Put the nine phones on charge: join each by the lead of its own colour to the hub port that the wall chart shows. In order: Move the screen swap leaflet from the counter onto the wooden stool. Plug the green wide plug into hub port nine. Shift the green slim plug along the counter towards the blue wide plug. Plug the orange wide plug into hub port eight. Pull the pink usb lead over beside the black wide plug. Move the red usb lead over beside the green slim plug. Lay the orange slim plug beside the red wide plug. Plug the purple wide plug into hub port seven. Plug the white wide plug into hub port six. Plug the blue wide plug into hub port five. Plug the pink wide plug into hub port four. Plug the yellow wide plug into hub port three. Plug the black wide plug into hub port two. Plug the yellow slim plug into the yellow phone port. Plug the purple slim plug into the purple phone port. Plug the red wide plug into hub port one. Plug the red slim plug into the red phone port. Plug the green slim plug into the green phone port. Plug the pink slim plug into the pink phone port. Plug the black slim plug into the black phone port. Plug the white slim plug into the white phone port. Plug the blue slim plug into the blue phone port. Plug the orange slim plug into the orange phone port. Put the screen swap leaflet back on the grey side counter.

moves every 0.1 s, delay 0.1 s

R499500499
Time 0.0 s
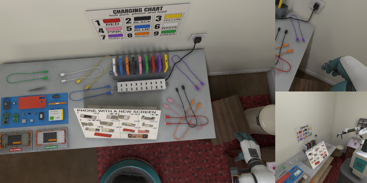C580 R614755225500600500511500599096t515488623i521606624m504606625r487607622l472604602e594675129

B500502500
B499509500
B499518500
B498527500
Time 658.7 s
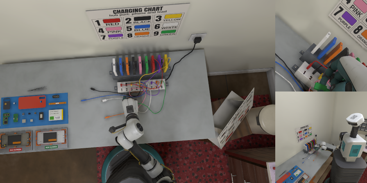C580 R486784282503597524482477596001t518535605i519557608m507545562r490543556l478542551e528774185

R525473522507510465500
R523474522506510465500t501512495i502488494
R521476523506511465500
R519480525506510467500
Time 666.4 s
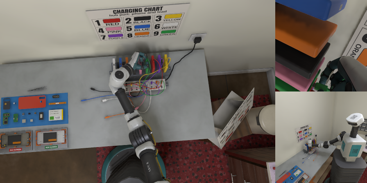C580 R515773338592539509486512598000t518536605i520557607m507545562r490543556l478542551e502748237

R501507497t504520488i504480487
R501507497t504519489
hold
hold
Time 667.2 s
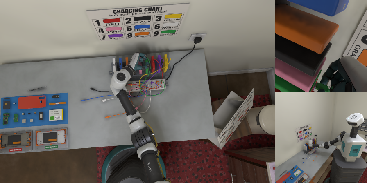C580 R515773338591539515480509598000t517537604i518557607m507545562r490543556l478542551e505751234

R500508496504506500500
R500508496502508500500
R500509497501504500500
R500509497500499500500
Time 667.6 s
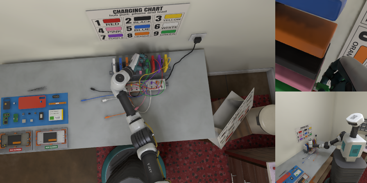C580 R515773337591539512487502599000t517538604i518558608m507545562r490543556l478542551e504750235

R501509496499497499500
R501509496499497499500
hold
hold
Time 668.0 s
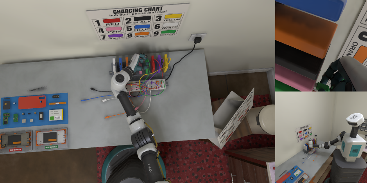C580 R515773337591538514484501599000t517538604i518558608m507545562r490543556l478542551e505752234

R502509496500497500500
R502509496501495500500
R502510496501497500500
R501508497502502499500
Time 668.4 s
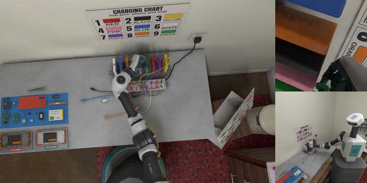C580 R515774337590539518480500598000t517538604i518558608m507545562r490543556l478542551e507754232

R501508497502506499500
R501508497501508500500
R501508497500504500500
R501508496499499499500
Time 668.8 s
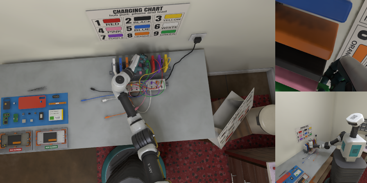C580 R515774337591538514486496599000t517538604i518558608m507545562r490543556l478542551e505752234

R501508496499497499500
R501508497499497500500
Rt505519489
hold
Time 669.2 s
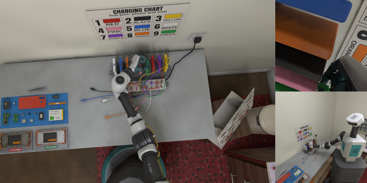C580 R515774337591538516484496599000t517538604i518558608m507545562r490543556l478542551e506753233

hold
R501508498
R501509499
hold
R501509499
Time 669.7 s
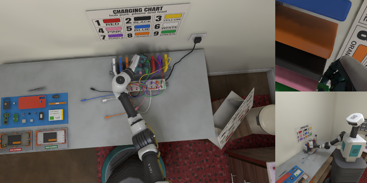C580 R515774337591538517484496599000t517538604i518558608m507545562r490543556l478542551e506753233

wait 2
R500504499
R499500500t505515493i504483489
R499500500t501505498i501493497
Rt499499499i500501500
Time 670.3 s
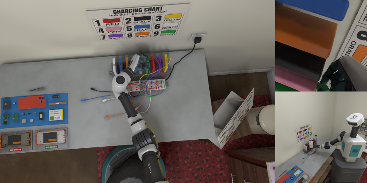C580 R515774337591539516483497599000t518537605i518558608m507545562r490543556l478542551e506753233

Rt499497499i500503500
Rt500497501i500504500
hold
hold
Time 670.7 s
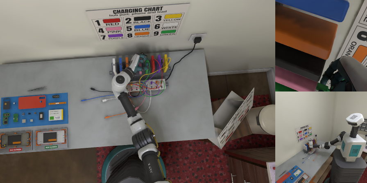C580 R515774337591538516483497599004t517534605i518561608m507545562r490543556l478542551e505753233

R499499499t500500499
R498499499
R494496498t500499500i500501500m500499505r500500503l501498502
R489493496m500499506r500499504l501498503
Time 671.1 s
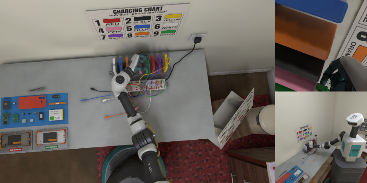C580 R514773337591538516483497599006t518533605i518562608m507544563r490543556l478542551e505752233

R485487494m500499507l500499502
R482483491m500500506r500497504l500499505
R479479488499499503500m500500505r500498504
R477480485497498507500t500499501l500500503
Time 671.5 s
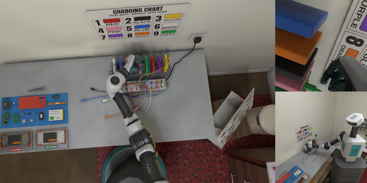C580 R508768335591539516483497599007t518532606i518563608m507544571r490540561l478540556e502752232

R481488478493496515500m500500502r500500502l500500502
R486498471490493523500r500500502
R492505464487491528500r500500502
R496509461486490529500r500500502l501500501
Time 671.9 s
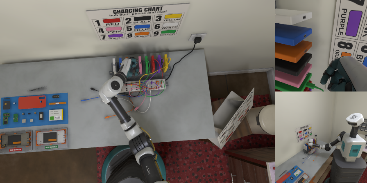C580 R500765325576563518475502597007t518531606i518563608m507544574r490540564l478539558e502756228

R497512459486489529500
R498513459485488528500r500501501
R499513459484488527500
R500514460484488525500
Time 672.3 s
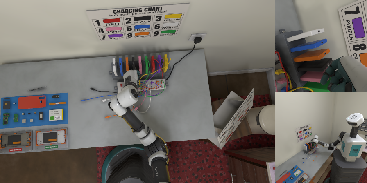C580 R497771308541590512456508590008t518531607i518563608m507544574r490540566l479539559e520763222

R502518464484489524500
R507525472484490523500
R512531478485492523500
R514533483486493522500
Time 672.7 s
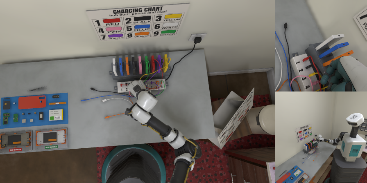C580 R497780294509600496439509579008t518531607i518563608m507544574r490540566l479540559e556754220

R514532485487493522500
R514531487488494521500
R513532489490495519500
R509535489491496517500
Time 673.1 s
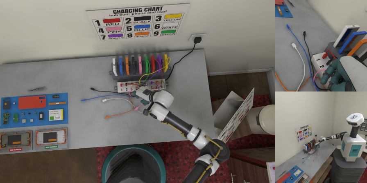C580 R502793286481595477429502571008t518531607i518563608m507544574r490540566l479540559e579732220

R503533489494497512500
R496527491
R494518493
R496509497500500500500
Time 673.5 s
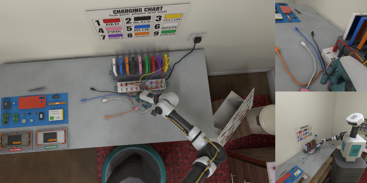C580 R502805282468590470427497568008t518531607i518563608m507544574r490540566l479540559e577738217

hold
R500501500
hold
hold
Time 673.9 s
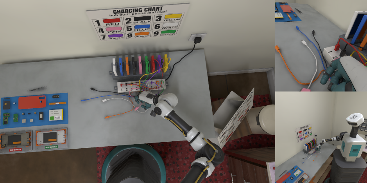C580 R501806281468590470427497568008t518531607i518563608m507544574r490540566l479540559e576740216

hold
R499501500
hold
hold
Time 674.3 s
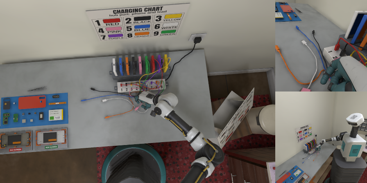C580 R501806282468590470427497568008t518531607i518563608m507544574r490540566l479540559e576740216

R500501500
hold
R499502499501500499500
R496504497504501495500
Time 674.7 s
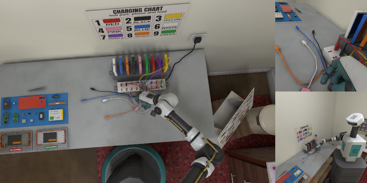C580 R501806282468590470427497568008t518531607i518563608m507544574r490540566l479540559e576740216

R494508494508502491500
R491510491512503489500
R490511490514504487500
R491511491514504487500
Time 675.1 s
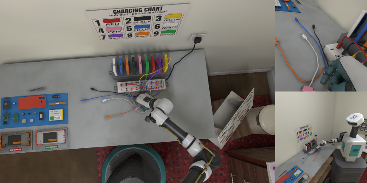C580 R499810280480596483429498570008t518531607i518563608m507544574r490540566l479540559e574746210

R493510494512503489500
R495510496508502492500
R496512498504501496500
R498513499l500499501
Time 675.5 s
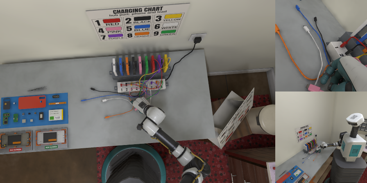C580 R497814278493600497431497573008t518531607i518563608m507544574r490540566l479540559e566758199

R499511499
R499508499
hold
hold
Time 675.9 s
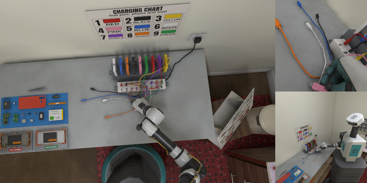C580 R497818278493600498431497573008t518531607i518563608m507544574r490540566l479539560e562761197

hold
Rl501500499
hold
hold
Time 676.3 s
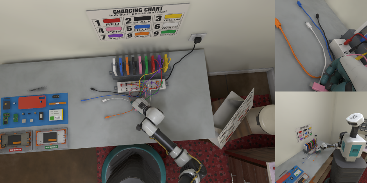C580 R497818278493600498431497573008t518531607i518563608m507544574r490540566l479539560e562761196

hold
R500501500497501503500
R500502501494502507500
R500503501492503509500l500501500
